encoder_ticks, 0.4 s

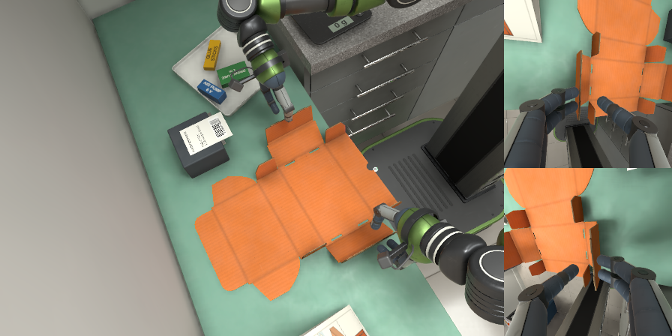R joints 12 10 92 64 -109 97, 503 -164 943, -6 37 -93, 2 -93 -37, 27, tips 0 -22 146, 12 21 147, -12 22 147. L joints 14 -3 108 61 -102 89, 467 172 944, 18 -31 -93, -1 -95 31, 27, tips 0 22 146, 12 -22 147, -12 -22 147. Torso joints 713. Base. Camera 669 244 1656, -6 -40 -91, -90 42 -13
2181,2163,3090,2774,806,3147,27,0,-22,146,12,21,147,-12,22,147,2209,2010,3281,2740,887,3058,27,0,22,146,12,-22,147,-12,-22,147,713,0,0,2048

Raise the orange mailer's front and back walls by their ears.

2093,2331,2884,2668,842,3200,25,0,-21,146,12,21,147,-12,20,147,2081,1766,3470,2619,1146,2922,25,0,21,146,12,-21,147,-12,-22,147,713,0,0,2048
